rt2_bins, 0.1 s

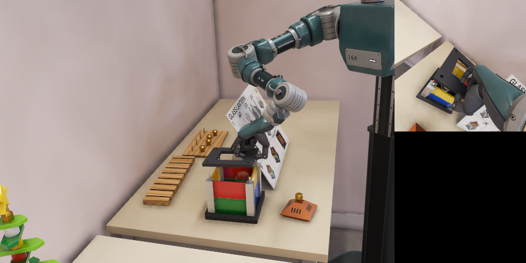R 544 -20 172, 5 -4 -100, 67 -74 6, 16, tips 18 25 107, 19 68 109, 6 45 63, -10 43 56, -22 42 51. Base. Camera 1222 891 714, -45 -81 -36, -85 51 -9

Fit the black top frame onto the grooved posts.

0 128 128 128 128 128 128 252 128 128 128 128 128 128 128 128 128 128 128 128 128 128 128 128 128 128
